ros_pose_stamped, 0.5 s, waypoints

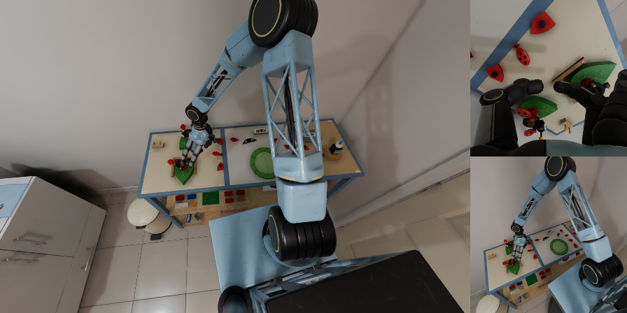R 612 206 970, -2 6 -100, -60 80 6, 17, tips 0 -21 158, 30 125 157, 0 19 160, -30 123 159. Camera 8 186 1773, 53 -14 -83, -25 -97 0
pose: {position: {x: 0.6120, y: 0.2063, z: 0.9700}, orientation: {x: -0.318, y: 0.948, z: 0.032, w: 0.001}}
gripper: {position: 0.0169}
thumb: {thumb_x: 0.0000, thumb_y: -0.0212, thumb_z: 0.1582}
index: {index_x: 0.0303, index_y: 0.1247, index_z: 0.1569}
middle: {middle_x: 0.0000, middle_y: 0.0190, middle_z: 0.1605}
ring: {ring_x: -0.0303, ring_y: 0.1228, ring_z: 0.1588}

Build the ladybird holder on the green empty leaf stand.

pose: {position: {x: 0.6353, y: 0.1165, z: 0.9130}, orientation: {x: -0.140, y: 0.989, z: 0.050, w: -0.005}}
gripper: {position: 0.0173}
thumb: {thumb_x: 0.0000, thumb_y: -0.0219, thumb_z: 0.1582}
index: {index_x: 0.0303, index_y: 0.1244, index_z: 0.1572}
middle: {middle_x: 0.0000, middle_y: 0.0191, middle_z: 0.1604}
ring: {ring_x: -0.0303, ring_y: 0.1250, ring_z: 0.1567}
